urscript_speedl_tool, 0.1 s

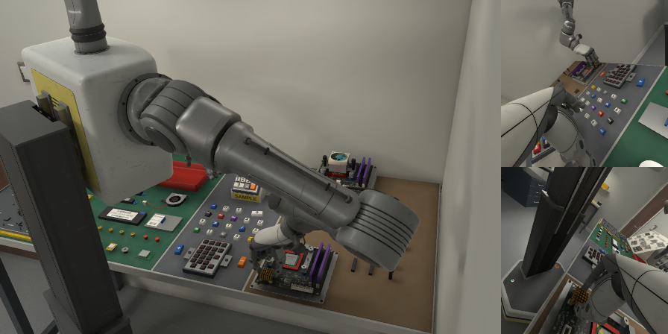R -18 843 902, -3 100 2, -93 -3 36, 14, tips 15 30 134, 17 70 135, 7 49 68, -11 46 60. L -215 747 1274, 0 100 0, -76 0 65, 104, tips 9 10 133, 25 -112 135, 7 -113 135, -11 -113 131. Base. Camera 880, -4 51 86, 100 7 0

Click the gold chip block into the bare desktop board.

speedl(in_tool([0.000, 0.000, 0.000, 0.00, 0.00, 0.00]), a=5) # right
rq_move(255) # right
set_thumb([0.000, 0.000, 0.000]) # right
set_index([0.000, 0.000, 0.000]) # right
set_middle([0.000, 0.000, 0.000]) # right
set_ring([0.000, 0.000, 0.000]) # right
speedl(in_tool([0.000, 0.000, 0.000, 0.00, 0.00, 0.00]), a=5) # left
rq_move(0) # left
set_thumb([0.000, 0.000, 0.000]) # left
set_index([0.000, 0.000, 0.000]) # left
set_middle([0.000, 0.000, 0.000]) # left
set_ring([0.000, 0.000, 0.000]) # left
set_base([0.000, 0.000, 0.00])
